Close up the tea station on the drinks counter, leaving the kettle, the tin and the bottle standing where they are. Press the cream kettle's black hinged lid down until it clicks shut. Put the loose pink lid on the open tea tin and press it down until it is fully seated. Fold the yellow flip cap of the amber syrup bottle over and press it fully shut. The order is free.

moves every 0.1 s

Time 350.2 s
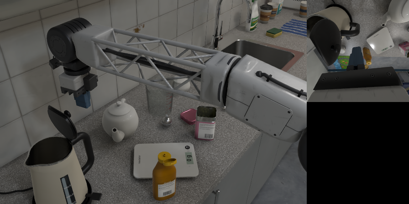C534 R454625432500600500545500589000e584584345

R500500500
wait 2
R499500499
R496502495
R491504490
R487505486
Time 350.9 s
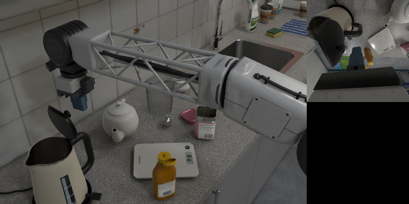C534 R452626429500600500545500589000e583584344

R485504484
R484502482
R483501481
R483501482
R484502483
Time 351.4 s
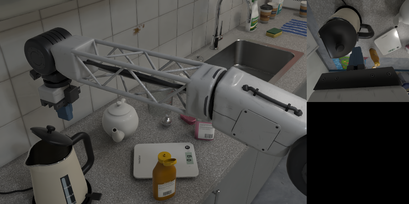C534 R443627419500600500545500589000e578587341

R484504483
R484508483
R484512484
R485514486
R487515487
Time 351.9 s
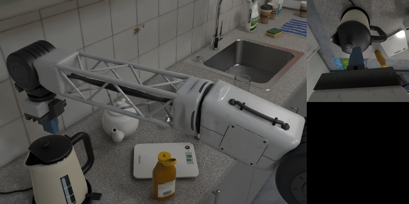C534 R435632411500600500545500589000e573590338

R488514488
R489512490
R491511492
R495512495
R498514497
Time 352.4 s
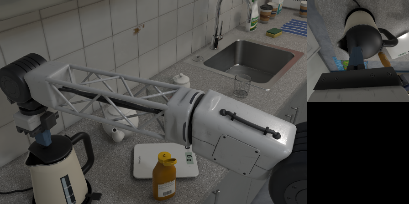C534 R431638407500600500545500589000e570593336

R499518499
R499524499
R499528499
R500532499
R500533499
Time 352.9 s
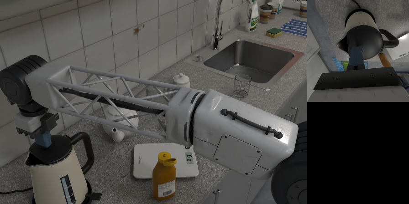C534 R430638406499600501545500589000e570592335

hold
hold
R500525500
R500514499
R504496499499499499500
R511479498499497500500
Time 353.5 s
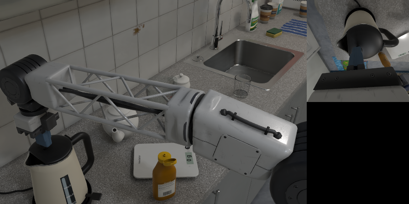C534 R431637406500600500544500590000e570592336

R526479496500493500500
R539492494500490500500
R547507493500487500500
R552508493500486500500
R555509492500485500500
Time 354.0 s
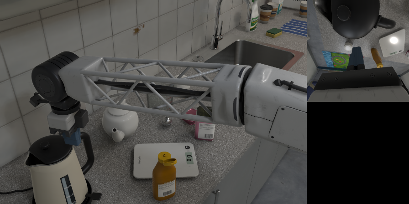C534 R454636403500600500524500597000e589572329

R556510491500484499500
R556510491500484499500
R556510492500485500500
R556510492500485500500e541468486
R556510491500485499500
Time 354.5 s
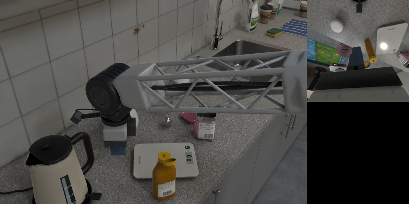C534 R484641399499600500495500600000e612553321

R556511492500485499500
R556509492500485500500
R554510492499485499500
R553509492500485499500
R545509493500487499500
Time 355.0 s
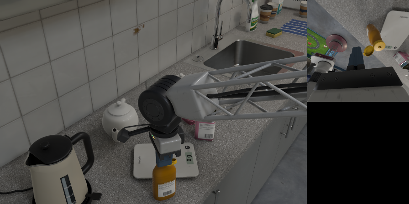C534 R513647395500600500468500595000e632541314

R531505495500491500500
R517504498500495500500
R507501499
R502500500
hold
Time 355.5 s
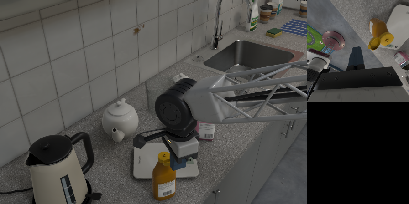C534 R520648394500600500462500592000e639538311

hold
hold
R499507502
R498515504
R496521507500501500500
R495518510500501500500
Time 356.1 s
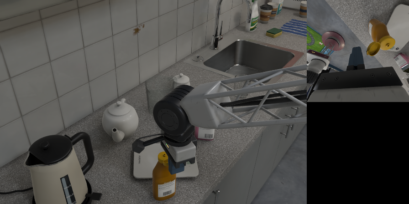C534 R519654396500600500463500593000e636540313

R496508510
R496495510
R496488509
R497488508
R497488509
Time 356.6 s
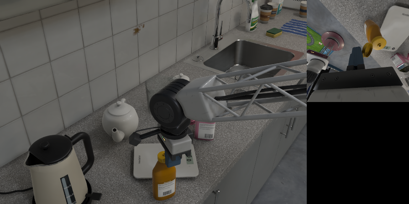C534 R517651401500600500463500593000e634541316

R496489511
R495492512
R495495513
R495498515
R494501515
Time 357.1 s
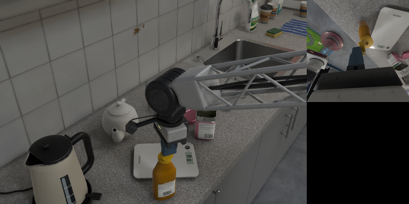C534 R514648408500600500463500593000e632543319

R493503516
R493504516
R494508516
R494509515
R496510511
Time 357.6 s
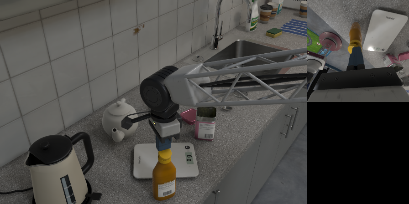C534 R511651416500600500463500593000e626547325

R498512507
R499512503
R500513501
R500517500
R500522499
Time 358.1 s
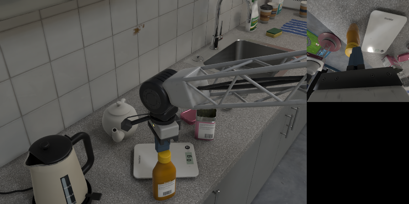C534 R510654418499600501463499593000e625548326

R500526499
R500529499
R501529499
hold
R499500500500500500510
R499500501500500500505
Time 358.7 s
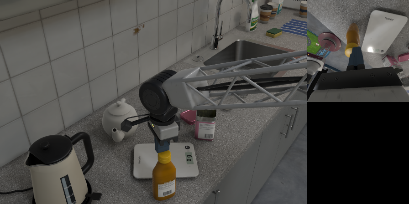C534 R510654418499600501463499593000e625548326

hold
R500502500
hold
R500501499
R500499500
R500499500500500500540
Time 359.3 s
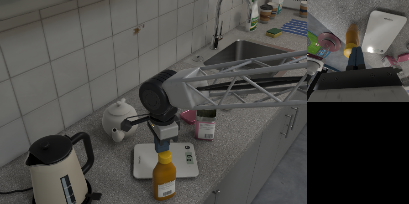C534 R510655418499600501463499593000e625549327

R500493500500500500540
R501486501500500500540
R504479511500499500540
R508477524500498500540
R512485537500498500540
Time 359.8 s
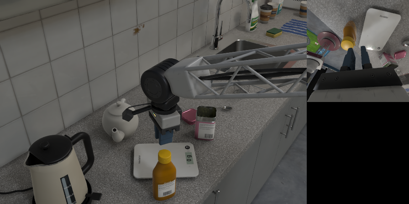C534 R512647423499600501461499592026e626548328

R515496546500497500540
R517505551500497500540
R517506552500497500539
R517506552500497500500
R518506552500497500500
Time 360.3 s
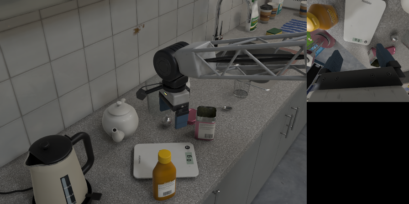C534 R520648449499600501456499590093e625554341

R517505551500497500500
R516505551500496500500
R517505551500496500500
R517506552500497500500
R517505552501497500500
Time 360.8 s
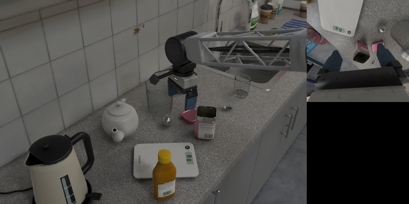C534 R528650477499600500451500587093e624564358

R518505552501497499500
R517505551500497499500
R517507551500497500500
R516508550500497500500
R516511549500497500500
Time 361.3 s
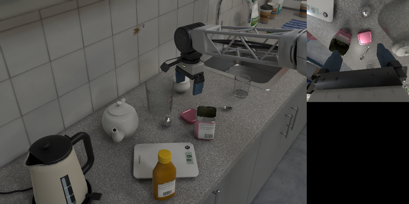C534 R537653504500600500446500584093e623577376

R515521542500497500500
R512531532500497500500
R508540519
R504544507
R501544498
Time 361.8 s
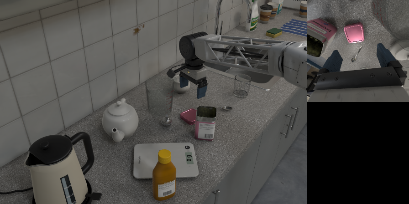C534 R543670519500600499443501582093e622589388

R500543495
R500534495
R499524496
R499511498
R500505499
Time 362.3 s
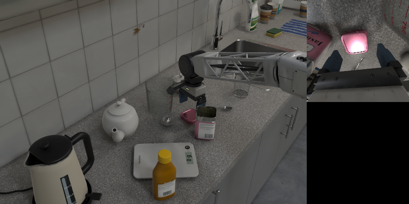C534 R543686517500600499443501582093e621592389

hold
hold
hold
R500506499
R501513497
R501521496
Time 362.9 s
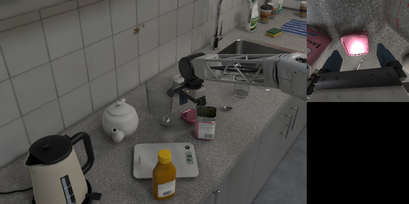C534 R543689516500600499443501582093e621592389

R501523497501500500500
R501522498
R500515499
R500508500
hold
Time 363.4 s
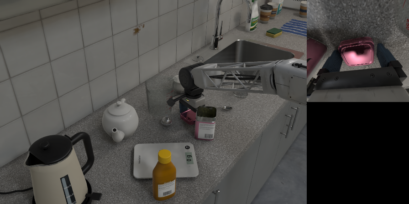C534 R543698515500600500443500582093e620594390

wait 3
R500500500500500500460
R500500500500500500460
R500500500500500500460
hold
hold
R500500500500500500460
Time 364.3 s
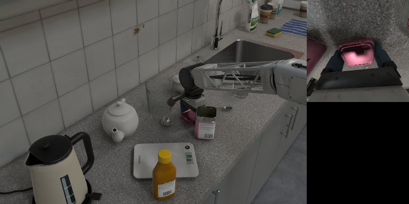C534 R543698515500600500443500582081e620594390

R500500500500500500490
R500500500500500500490
R500495500500500500490
R500487500
R500473500
R500459500
R500448500
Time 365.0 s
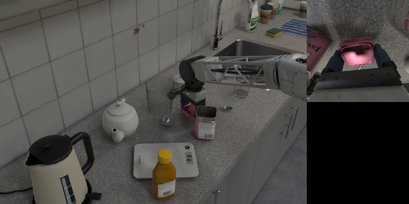C534 R543687515500600500443500582081e621591388

R500444500
R500443499500501500500
R501442496500503500500
R503448491501507500500
R505460484502513499500
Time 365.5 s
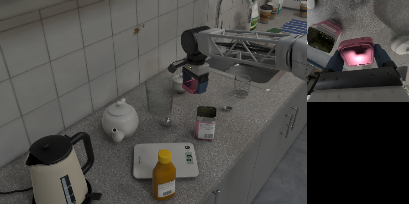C534 R544658513500600501447499585081e625582381

R507479478502517498500
R507496475502519498500
R508508475502520498500
R507511475502520498500
R507512475502520498500
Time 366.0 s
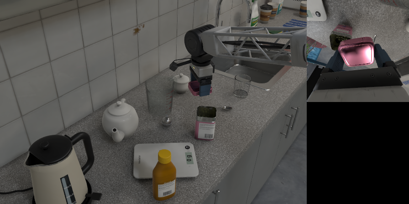C534 R548655501504600505479496598081e629571370

R507513474503519498500
R508512475503519498500
R507511476502519499500
R506512480501515499500
R504511487501510499500
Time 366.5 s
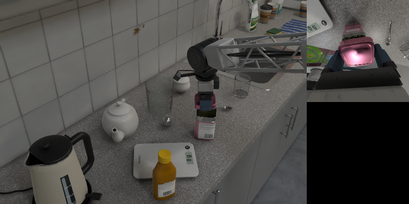C534 R552662488509599507512492599081e631564362

R502508494501505499500
R500505497
R500502499
hold
hold
hold
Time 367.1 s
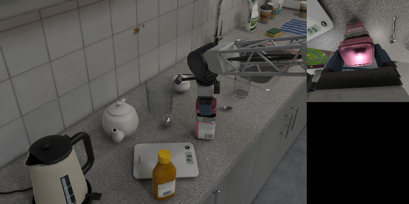C534 R552664486510599507517491598081e631563361

R500506500
R500512501
R500513501
R500509501
R502505502
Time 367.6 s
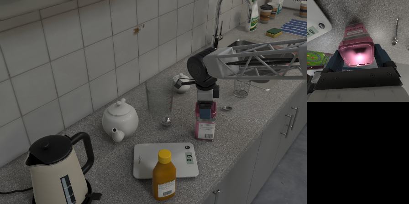C534 R552669487510599507517491598081e630565362

R505503503500501501500
R504501503499501502500
R502501501498500503500
R501503501497500504500
R501503501497500505500
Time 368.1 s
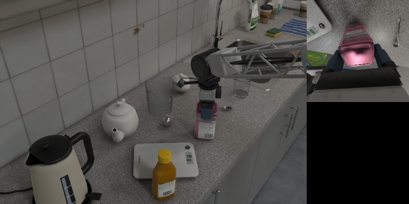C534 R553670488504600503518496598081e632565363

R501503501497500505500
R501503500497500504500
R500506500
R499510499
R500512499e497500504
